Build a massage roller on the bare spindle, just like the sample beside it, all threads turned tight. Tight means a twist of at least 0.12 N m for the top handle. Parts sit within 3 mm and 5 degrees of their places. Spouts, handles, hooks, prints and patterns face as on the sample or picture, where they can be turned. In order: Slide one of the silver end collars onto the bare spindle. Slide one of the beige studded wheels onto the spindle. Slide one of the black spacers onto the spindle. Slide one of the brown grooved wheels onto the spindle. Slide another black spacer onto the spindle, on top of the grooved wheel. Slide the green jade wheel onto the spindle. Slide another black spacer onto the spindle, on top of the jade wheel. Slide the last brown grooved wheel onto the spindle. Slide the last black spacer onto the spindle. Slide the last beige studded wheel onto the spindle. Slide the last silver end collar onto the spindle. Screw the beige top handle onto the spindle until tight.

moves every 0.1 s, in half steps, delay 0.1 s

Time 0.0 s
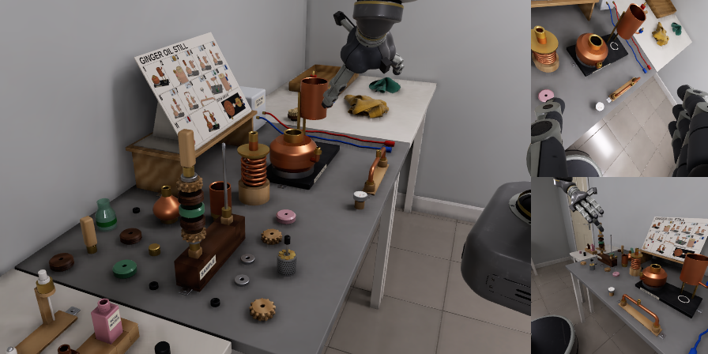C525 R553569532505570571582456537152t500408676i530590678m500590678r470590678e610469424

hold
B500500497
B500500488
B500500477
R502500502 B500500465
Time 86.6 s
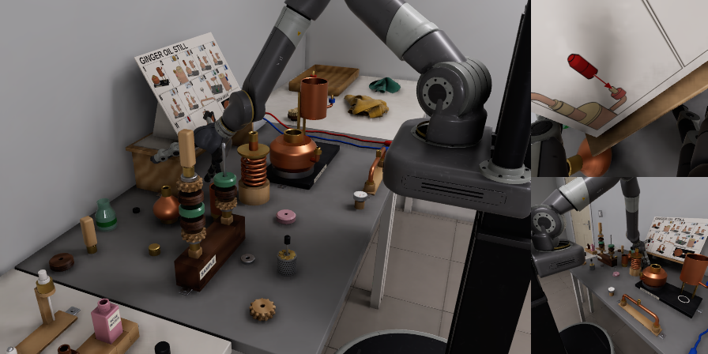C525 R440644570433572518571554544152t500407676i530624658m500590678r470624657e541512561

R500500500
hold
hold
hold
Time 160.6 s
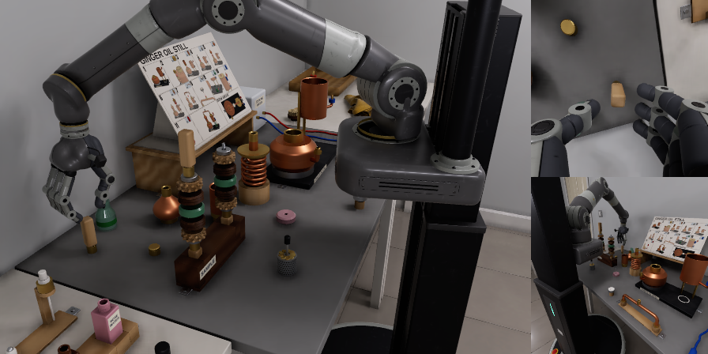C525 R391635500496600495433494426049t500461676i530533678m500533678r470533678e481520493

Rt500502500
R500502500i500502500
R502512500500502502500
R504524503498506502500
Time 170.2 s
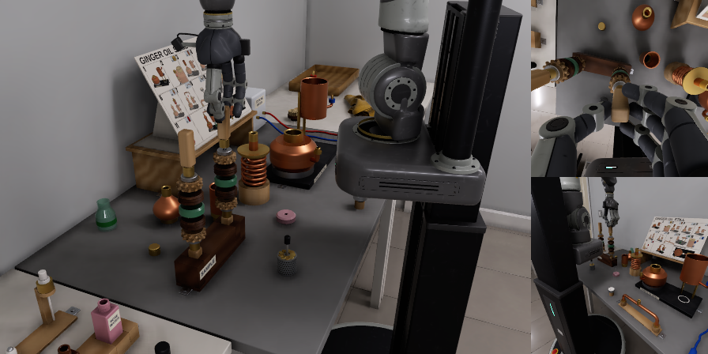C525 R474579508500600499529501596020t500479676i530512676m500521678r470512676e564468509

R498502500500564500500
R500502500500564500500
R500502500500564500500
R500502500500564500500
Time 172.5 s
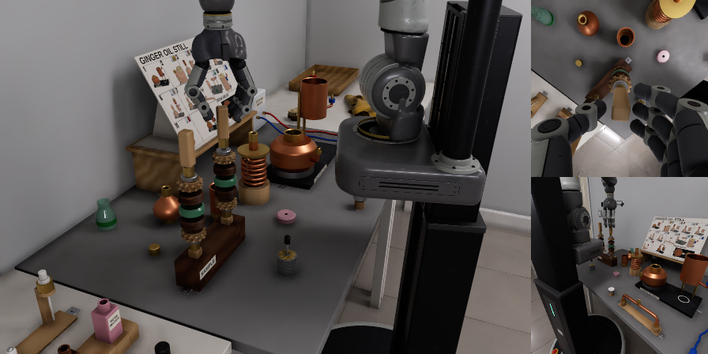C525 R474579508500600500593501537038t500468676i530529678m500530678r470529678e564468508

R502500498500406500500
R502500500500404500500
R502500500498404500500
R502500500498404500500t500499500i500501500
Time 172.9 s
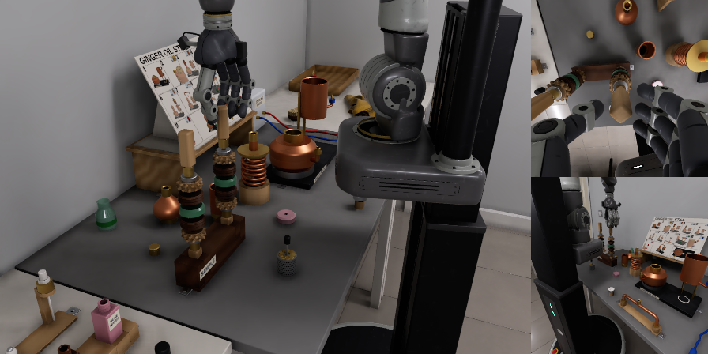C525 R474579508500600500544500590045t500465676i530533678m500533678r470533678e564468508

R502500500500404500500
R502500500500404502500
R502500502500404502500
R502500502500404500500
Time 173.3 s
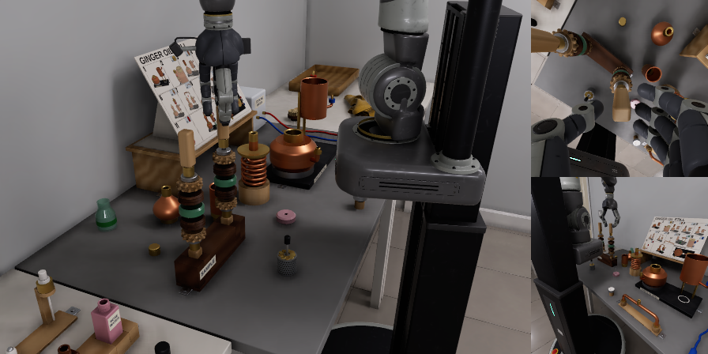C525 R474579508500600499471501596045t500465676i530533678m500533678r470533678e564468508

R500498502500404498500
R500498500500404500500
R500500502498404500500
R502500502500404500500
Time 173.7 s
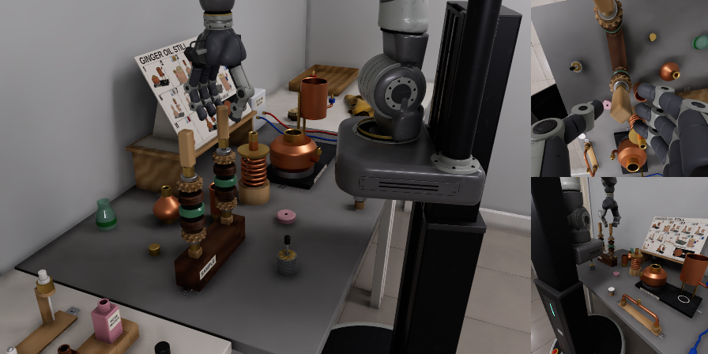C525 R475579508501600500414501550045t500465676i530533678m500533678r470533678e564468509

R500500502500404500500
R500500502500404500500
R500500502500404500500
R500500502500404500500
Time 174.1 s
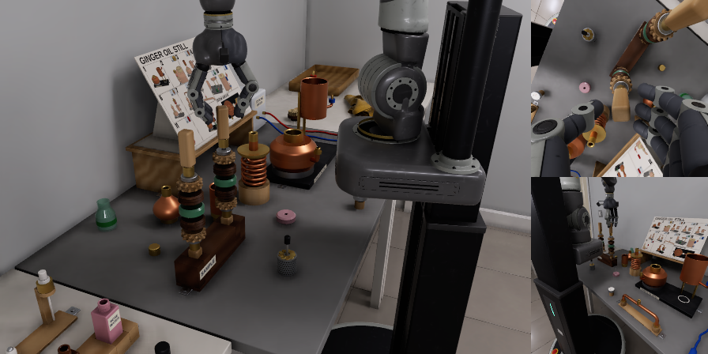C525 R475579508501600500401501487045t500465676i530533678m500533678r470533678e564468509

R498500502500404500500
R498500500500404500500
R498500500500404500500t500501500i500499500m500499500r500499500
R498500502500404500500t500506499i500497500m500497500r500497500
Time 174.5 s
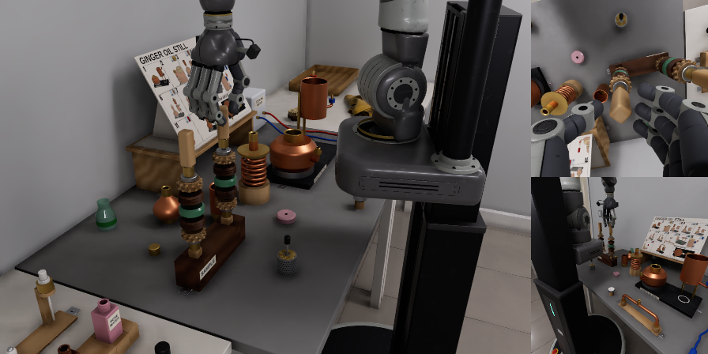C525 R474579508500600501443501418045t500465676i530533678m500533678r470533678e564468509

R498500502500404500500t500504500i500495500m500495500r500495500
R498500500500404500500t500501500i500499500m500499500r500499500
R500500498500420500500t500506499i500497499m500497499r500497499
R500500500500458500500t500500501i500499500m500499500r500499500
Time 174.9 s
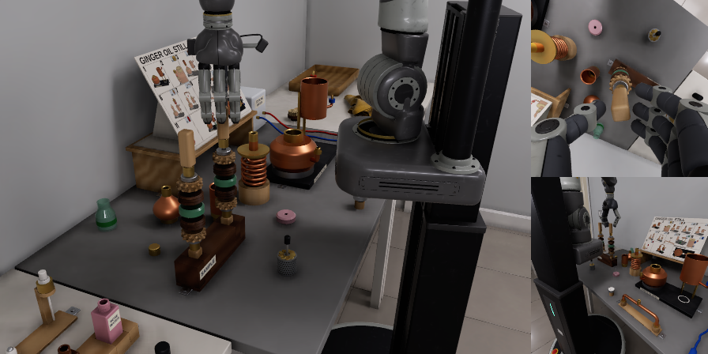C525 R474579508499600501513501401039t500468675i530530678m500530678r470530678e564468509

Rt500506499i500496500m500496500r500496500
Rt500499501i500500501m500500501r500500501
Rt500504500i500499500m500499500r500499500
Rt500500501i500499500m500499500r500499500
Rt500509500i500490500m500490500r500490500
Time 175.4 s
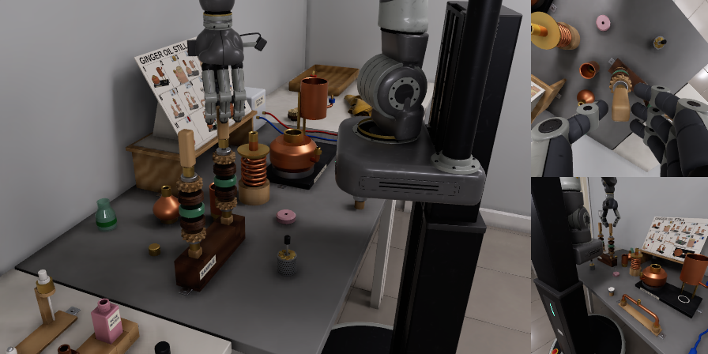C525 R474579509499600501524501403033t500471675i530528678m500528678r470528678e564468509

Rt500504499i500497500m500497500r500497500
Rt500514495i500493498m500493498r500493498
Rt500521491i500490496m500490496r500490496
R500500500500516500500t500520491i500490496m500487495r500490496
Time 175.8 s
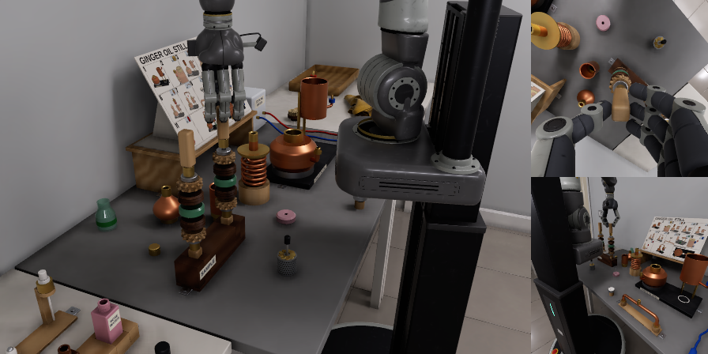C525 R474579509499600501524501403021t500479674i530521677m500524678r470520677e564468509

R502498500500554500500t500518493i500492498m500483495r500492498
R502498500500584500500i500495499m500481494r500495499
R502498500500594500500m500480494
R502498500502594500500i500497500m500479494r500497500
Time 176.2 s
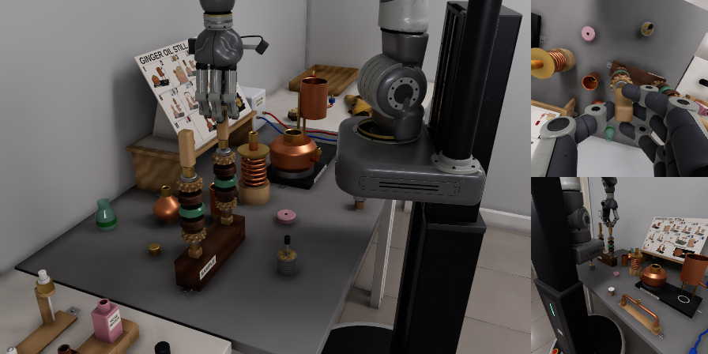C525 R474579509500600500478500403019t500484673i530511674m500526678r470511674e564468509

R502500500502596498500t500516493m500478493
R502500498500596500500
R500500498500594500500t500515494
R502500500500596498500t500514494
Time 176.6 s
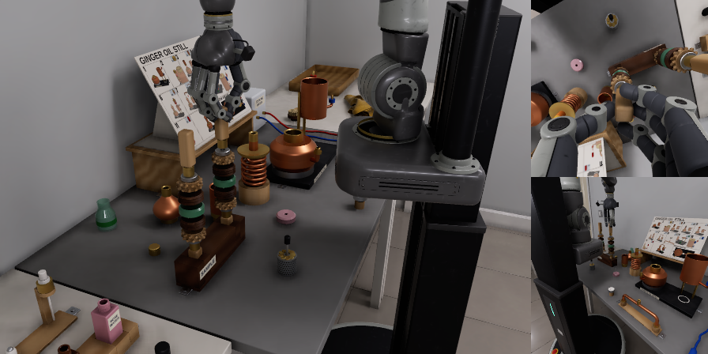C525 R474579508500600500418500443019t500484674i530509674m500526678r470508674e564468509

R500500500500596498500t500513495i500501500m500478494r500501500
R500500498500594500500t500512495m500479494
R500500498500596500500t500512496i500502501m500480494r500502501
R500500498500596498500t500511496
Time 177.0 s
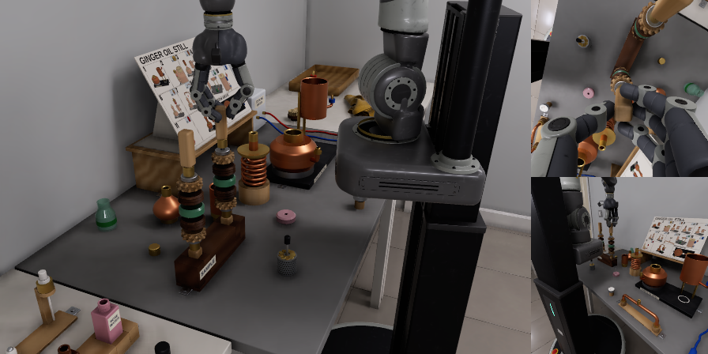C525 R475579508500600500401500513019t500483674i530509674m500526679r470509674e564468509

R500500498500596498500m500481494
R500502498500596500500
R500502500500596500500t500510497i500501501m500481495r500501501
R498500500500594500500t500509497
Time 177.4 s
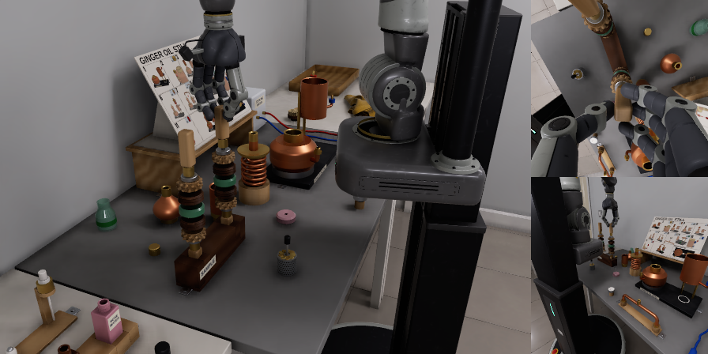C525 R475579508500600499436501577019t500483675i530510675m500525679r470510675e564468508

R498502500500594500500i500501501m500483495r500501501
R500502500500596498500t500509497i500501500m500486496r500501500
R500502500500596498500t500507497i500502500r500502500
R498502500500596500500m500487496
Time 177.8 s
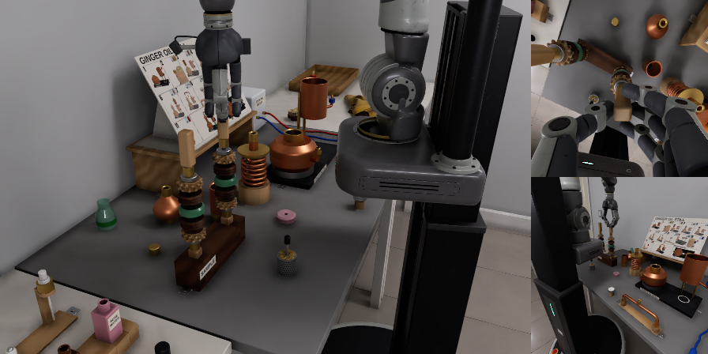C525 R474579508500600499496501600020t500482675i530511676m500525679r470511676e564468508

R498502500500596500500t500506498m500486496
R500502500500596500500t500508497m500484495
R498502502500594500500t500509497i500499500r500499500
R498502502500586500500t500507498m500488497
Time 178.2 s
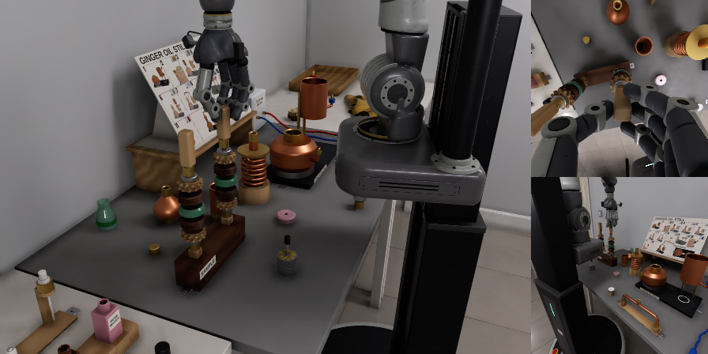C525 R474579508500600499571501570020t500482675i530513676m500525679r470513676e564468508

R500502500500550500500t500502499i500499500m500497499r500499500
R500502500500516500500t500499500i500502500m500501500r500502500
Rt500498500i500503500m500502500r500503500
Rt500496500i500505500m500503500r500505500
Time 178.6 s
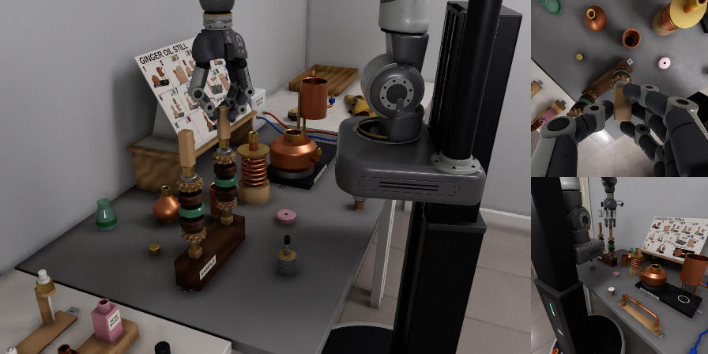C525 R474579508499600499590501544022t500481675i530513676m500526679r470512676e564468508

Rt500495500i500506501m500504500r500506501
Rt500490500i500511501m500506499r500511501
Ri500510501m500501499r500510501
Ri500508501m500499499r500508501
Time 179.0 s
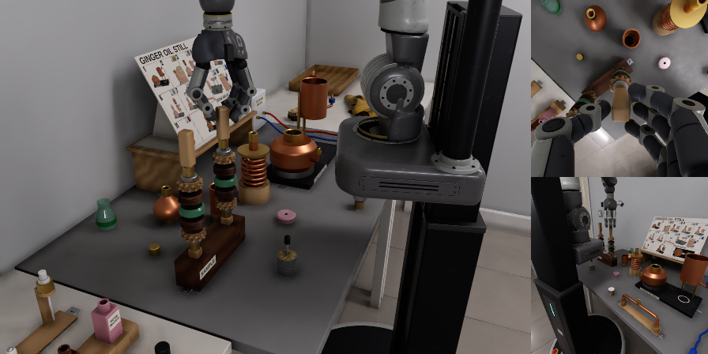C525 R474579508499600499590501544032t500475676i530520677m500530679r470520677e564468508

Ri500504501
Rm500498500
hold
Rm500499500r500501501
hold
Ri500501500
R502500500500490500500t500497500i500503500m500502500r500503500
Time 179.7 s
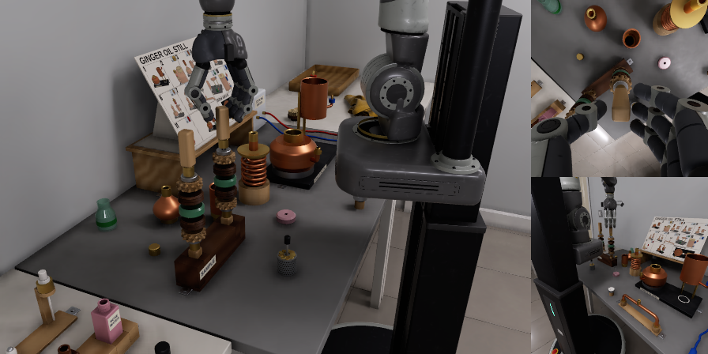C525 R474579508499600499590501544036t500469676i530528678m500529678r470528678e564468508

R502500500500454500500
R502500498500420500500t500496500i500504500m500504500r500504500
R500500498500406500500t500497500i500504500r500503500
R500500500500404500500m500503500
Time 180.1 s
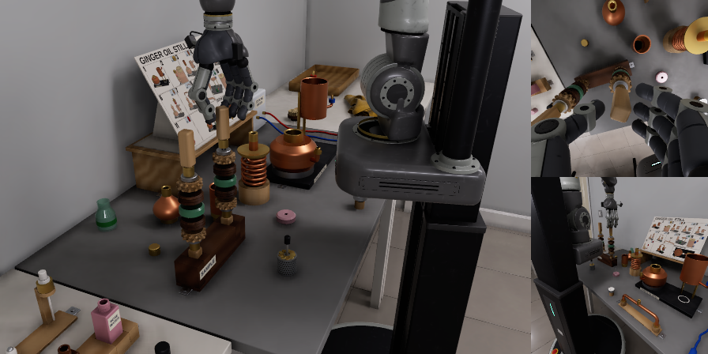C525 R474579508500600499563501578042t500466676i530531678m500532678r470532678e564468508

R502500500500404500500
R504500501500404500500
R502500500500404500500
R502500502500404500500
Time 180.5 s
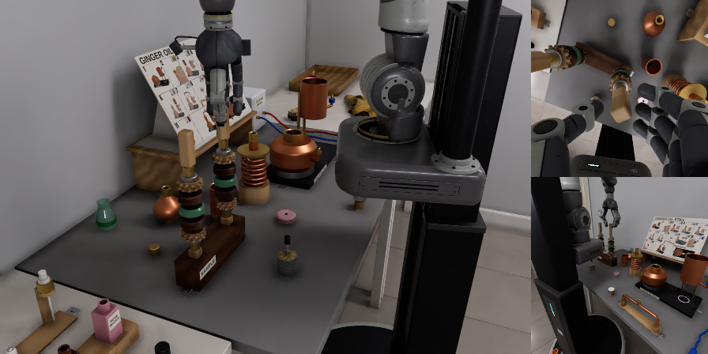C525 R474579508500600499493501600046t500465676i530534678m500534678r470533678e564468508

R502500502500404500500
R502498502500404500500
R500498502500404500500
R500500500500404500500
